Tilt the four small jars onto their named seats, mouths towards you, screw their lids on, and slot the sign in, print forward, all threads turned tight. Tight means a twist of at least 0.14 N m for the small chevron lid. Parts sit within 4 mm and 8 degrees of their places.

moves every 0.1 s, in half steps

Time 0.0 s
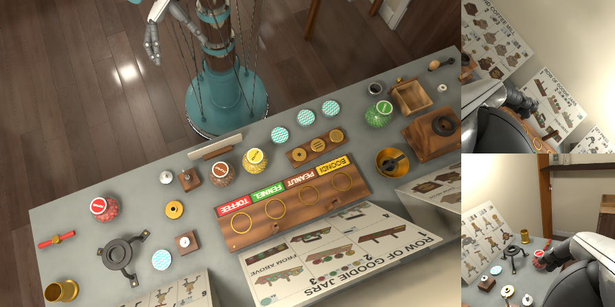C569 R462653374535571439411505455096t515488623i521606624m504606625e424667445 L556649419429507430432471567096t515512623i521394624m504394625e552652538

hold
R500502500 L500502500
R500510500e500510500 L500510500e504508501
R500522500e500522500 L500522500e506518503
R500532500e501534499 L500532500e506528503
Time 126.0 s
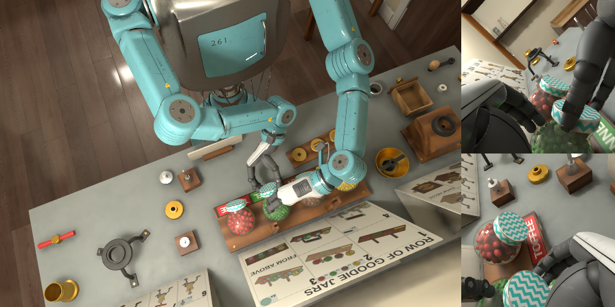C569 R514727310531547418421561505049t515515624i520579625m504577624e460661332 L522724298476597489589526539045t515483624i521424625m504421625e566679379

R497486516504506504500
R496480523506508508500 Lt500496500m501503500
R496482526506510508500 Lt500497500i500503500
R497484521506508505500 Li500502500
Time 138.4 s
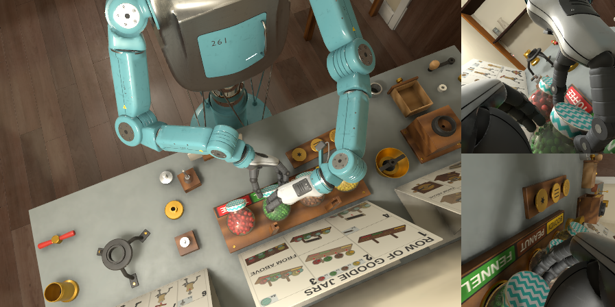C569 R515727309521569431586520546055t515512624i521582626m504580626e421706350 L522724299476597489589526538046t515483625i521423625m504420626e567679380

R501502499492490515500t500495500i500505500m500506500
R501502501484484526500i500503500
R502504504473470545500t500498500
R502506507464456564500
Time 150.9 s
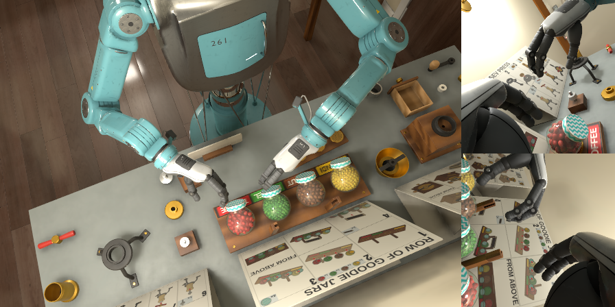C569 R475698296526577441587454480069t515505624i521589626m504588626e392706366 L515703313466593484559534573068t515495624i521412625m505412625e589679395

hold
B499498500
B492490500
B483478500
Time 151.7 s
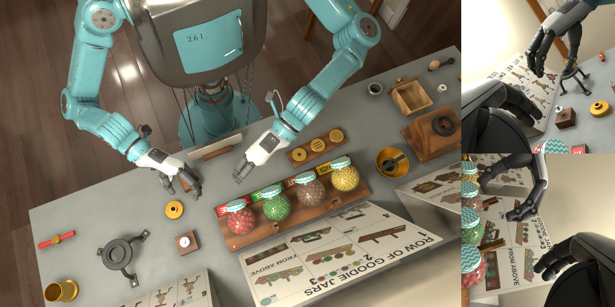C569 R458698301527576441586454480069t515505624i521589626m504588626e376706371 L498703318467593484559534573068t515495624i521412625m505412625e573679399

L508502500
hold
hold
hold
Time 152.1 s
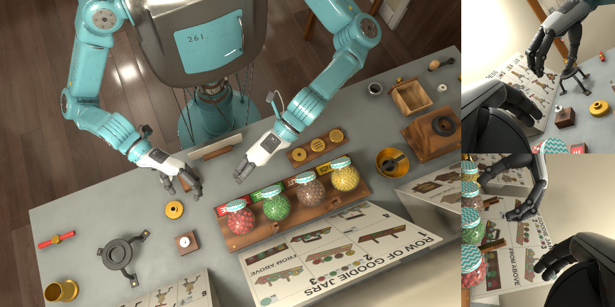C569 R459698300526576441587455480069t515505624i521589626m504588626e376706371 L499703318466593484559534573068t515495624i521412625m505412625e573679399

hold
hold
hold
hold
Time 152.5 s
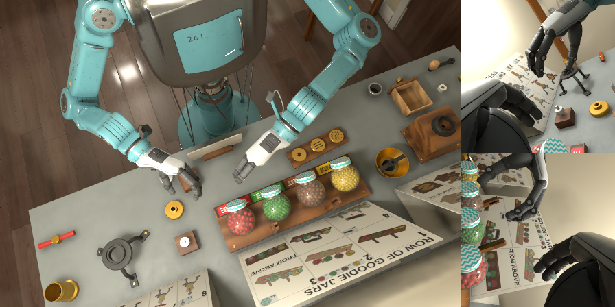C569 R459698300526576441587454480069t515505624i521589626m504588626e376706371 L499703318466593484559534573068t515495624i521412625m505412625e573679399

L495508517502492504500t500495500i500504500m500504500
L489518536505482507500t500489500i500510500m500509500
L484526553509466514500t500487500i500512500m500512500
L478530563515452522500t500489500i500512500m499512500
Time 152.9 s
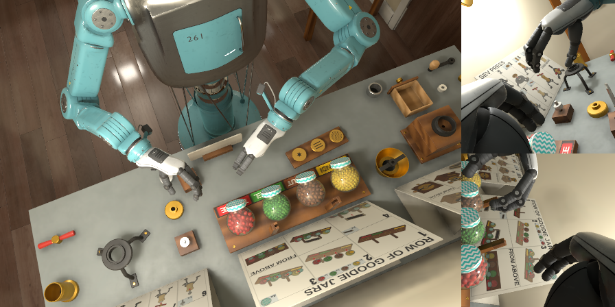C569 R459698300526576441587454480069t515505624i521589626m504588626e376706371 L496707326462591482542534584046t515484624i521422625m505422626e575683404

L474536574520440529500t500490500i500510500m499511500
L472540579522434533500t500497500i500503500m500501500
L470542581525432536500t500502500i500501500m500502500
L469544577527434535500t500498500i500502500m500502500
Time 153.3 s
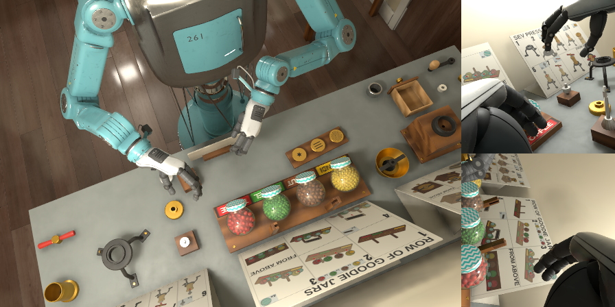C569 R459698300526576441587454480069t515505624i521589626m504588626e376706371 L490715342450583476492523597036t515480624i521428625m504428626e567704419

L471544565526444531500t500495499i500505499m500504499
L469544553520456526500t500499500i500502500m500502500
L472542528514474515500t500499500i500501500m500501500
L475536507506490505500t501493499i500504499m500503499
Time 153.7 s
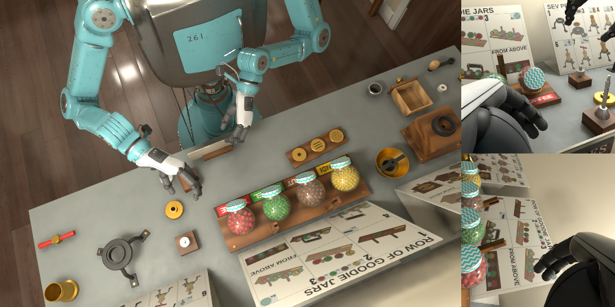C569 R459698301526576441587454480069t515505624i521589626m504588626e376706371 L483723351444578472464507593030t515476624i521432625m504431625e553717431

L484522497t500499500i500501500m500501500
L494508497i500498500m500499500
hold
hold
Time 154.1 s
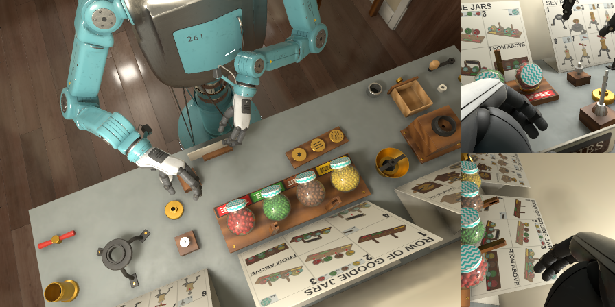C569 R459698300526576441587454480069t515505624i521589626m504588626e376706371 L482725350444578472464507593030t515475624i521431625m504431625e551718432

hold
L494508497
L488516495
L481526491499498499500
L477534487
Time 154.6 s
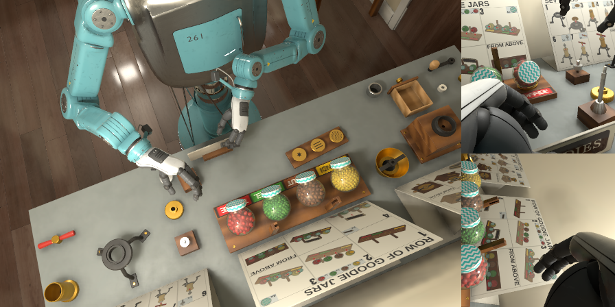C569 R459698300526576441587455480069t515505624i521589626m504588626e376706371 L480728349445578472463508593030t515475624i521431625m504431625e549718432

L474536487
L478534488
L481526491
L487518494
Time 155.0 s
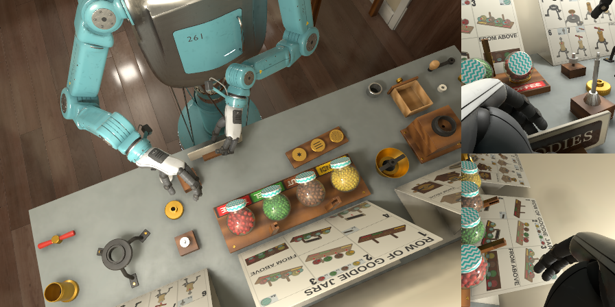C569 R459698300526576441587455480069t515505624i521589626m504588626e376706371 L475735347445579471463508593030t515475624i521431625m504431625e544720432

L493508496
hold
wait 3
Lt500496500i500503500m500505500
hold
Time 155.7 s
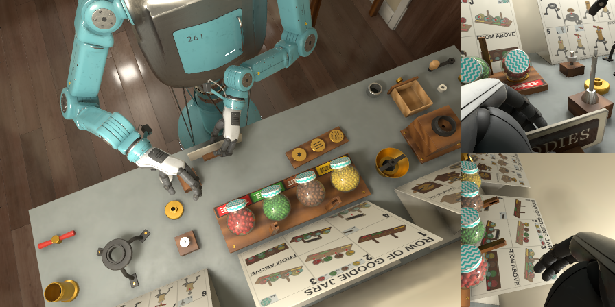C569 R459698300526576441587454480069t515505624i521589626m504588626e376706371 L474736346445578471463508593028t515475624i521431625m504432625e543720432

Li500504500m500505500
Lt500497500i500503500m500505500
Lt500497500i500503500m500505500
Li500504500m500505500
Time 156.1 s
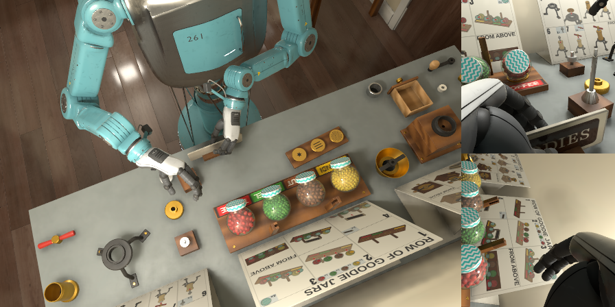C569 R459698300526576441587455480069t515505624i521589626m504588626e376706371 L474736346445578471463508593018t515470624i521436625m504439625e543720432

Lt500497500m500505500
Lt500497500i500504500m500505500
Lt500497500i500504500m500505500
Lt500497500i500504500m500505500
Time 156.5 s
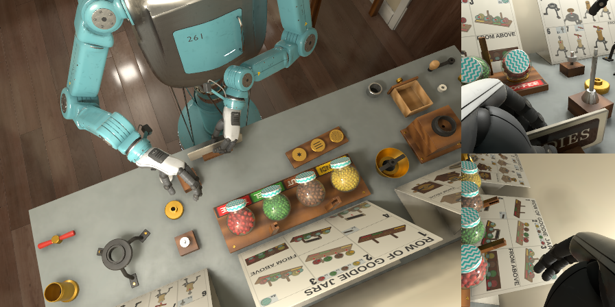C569 R459698300526576441587455480069t515505624i521589626m504588626e376706371 L474736346445578471463508593009t516467624i521440625m504445625e543720432

Lt500497500i500504500m500505500
Lt499497500i500504500
Lt499496500i500504500m500501499
Lt500501500i500504500m500500499
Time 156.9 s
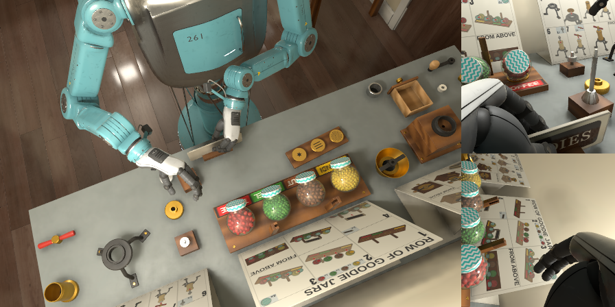C569 R459698300526576441587455480069t515505624i521589626m504588626e376706371 L474736346445578471463508593003t515464624i521445625m504448626e543720432

Li500504500
Lt501491497i500505498m501505498
Lt502480493i499510495m501508497
Lt503472488i499514492m501510495
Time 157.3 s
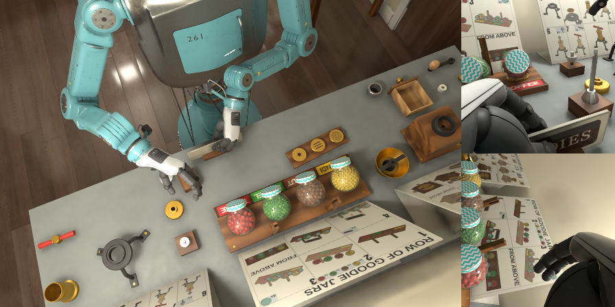C569 R459698300526576441587454480069t515505624i521589626m504588626e376706371 L474736346445578471463508593000t516463624i521448625m504449625e543720432

L500490500t502475489
L500470500m500510495
L506444503e509492478
L519424506499500499500e518488474
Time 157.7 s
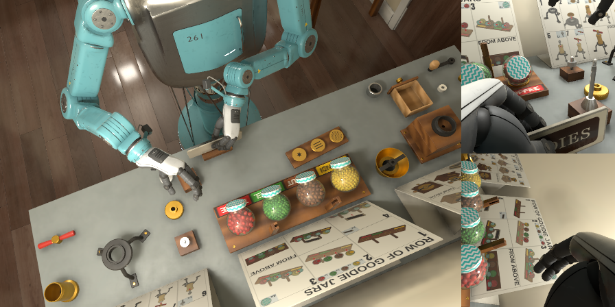C569 R459698300526576441587454480069t515505624i521589626m504588626e376706371 L475730346445578471463508593000t516462623i521448624m504449625e544720430

L539412508494500497500e529484477
L558406507490500496500e541480481
L572406498488500495500
L583412486486500495500
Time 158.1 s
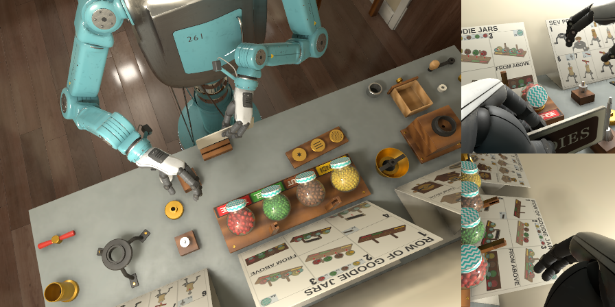C569 R459698300526576441587454480069t515505624i521589626m504588626e376707371 L486711347447578466463515592000t516462623i521448624m503449625e552716426

L588422471486502495500
L588430458486502495500
L588440444486500495500e563452487
L586450432484498494500e555454487
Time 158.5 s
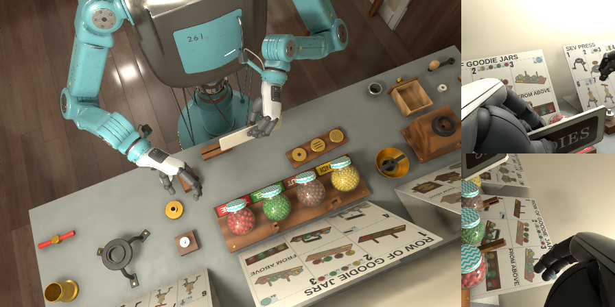C569 R459698300526576441587454480069t515505624i521589626m504588626e376706371 L504696339450576459465526590000t516462623i521448624m503449625e566707423

L582462421484500494500
L579472412486500495500
L574482405486500495500
L567492399484498494500
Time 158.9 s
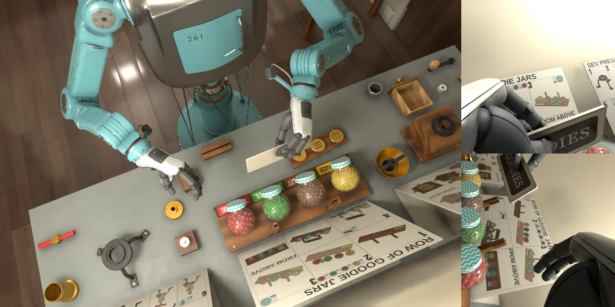C569 R459698300526576441587455480069t515505624i521589626m504588626e376706371 L521690321453573451466536587000t516461623i521448624m503449625e573699419

L561504396484498494500
L554518395486500495500e492480461
L543534404487500496500e488484462
L531548423491498498500
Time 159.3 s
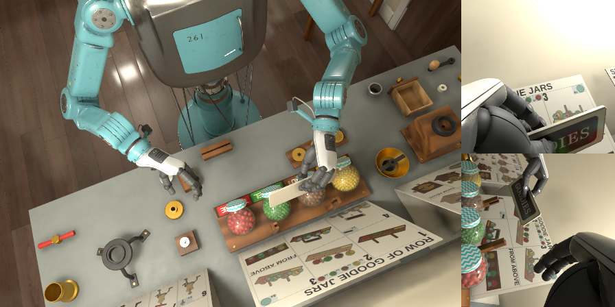C569 R459698300526576441587455480069t515505624i521589626m504588626e376707371 L533692299455570444468546583000t516461623i521448624m503449625e572694411

L519554449494498497500
L506552476t501477490m502510494
L500538494
hold
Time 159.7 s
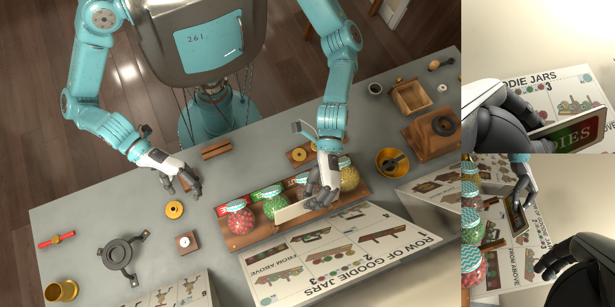C569 R459698300526576441587455480069t515505624i521589626m504588626e376707371 L536702293456569442468548581000t516462623i521448624m506449625e569696409

hold
hold
hold
L499510499498502493500
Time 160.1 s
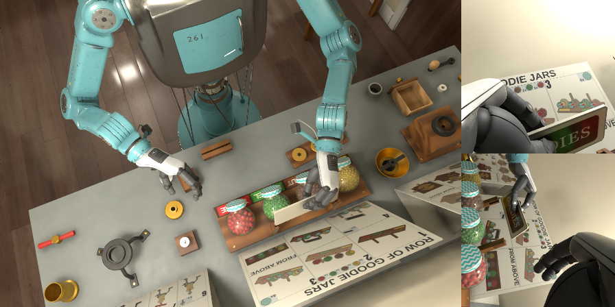C569 R459698300526576441587454480069t515505624i521589626m504588626e376706371 L536702293457569442468549581000t516462623i521448624m507449625e568696409

L500520497496504486500
L500520497
L501514499
L499510501
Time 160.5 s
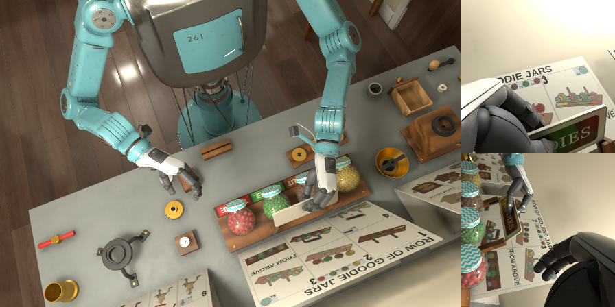C569 R459698300526576441587455480069t515505624i521589626m504588626e376706371 L536706292460570441472552581000t516462623i521448624m507449625e568697409

L499506504
L499504504503500500500
L501502501507500501500i499513494m498511493
L503500494519500506500
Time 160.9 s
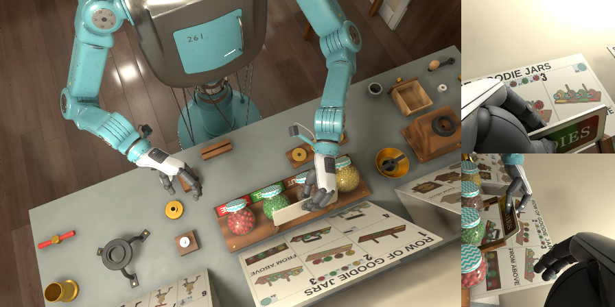C569 R459698300526576441587455480069t515505624i521589626m504588626e376707371 L536707293459572444472548583000t516462623i521448624m507449625e568696409

L505500488528500511500
L506502484533500514500
L506504484535500512500
L505504486530500511500
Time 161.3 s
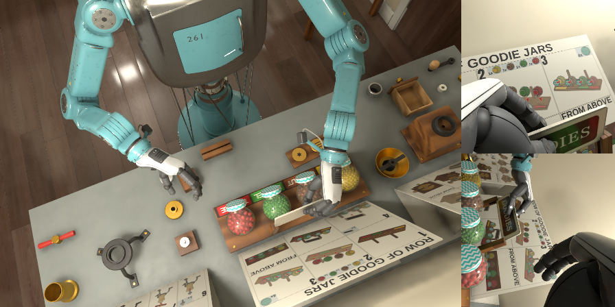C569 R459698300526576441587455480069t515505624i521589626m504588626e376707371 L537708290452579462468525591000t516462623i521448624m507449625e569688402

L504504487526500510500
L504504490520500507500
hold
L501502499504500501500
